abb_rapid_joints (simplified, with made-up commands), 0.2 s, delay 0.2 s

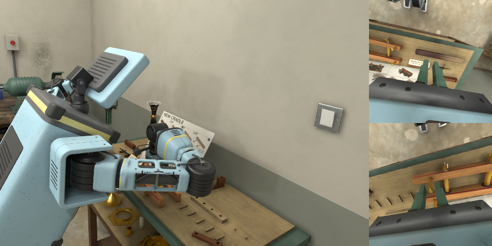R joints 116 35 -80 125 90 -98 90, 397 -117 899, 0 0 -100, 3 100 0, 22. L joints 154 69 -95 127 116 -102 59, 367 301 1035, 0 -3 -100, 4 100 -3, 12. Torso joints 352. Base. Camera -177 -1003 1487, 59 75 -30, 79 -60 7
T_ROB_R: MoveAbsJ [115.7,35.3,-79.8,124.7,90.4,-98.2,90.5], v10, fine, tool0;
T_ROB_R: g_MoveTo 21.9;
T_ROB_L: MoveAbsJ [153.6,69.2,-94.7,127.5,116.0,-101.8,58.8], v10, fine, tool0;
T_ROB_L: g_MoveTo 11.7;
Set_torso [352.3];
Set_base [0.0,0.0,0.0];

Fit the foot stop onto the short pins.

T_ROB_R: MoveAbsJ [122.3,44.5,-75.3,128.2,100.4,-101.6,86.3], v300, fine, tool0;
T_ROB_L: MoveAbsJ [147.7,70.6,-96.0,122.2,108.6,-100.4,36.0], v200, fine, tool0;
T_ROB_L: g_MoveTo 37.5;
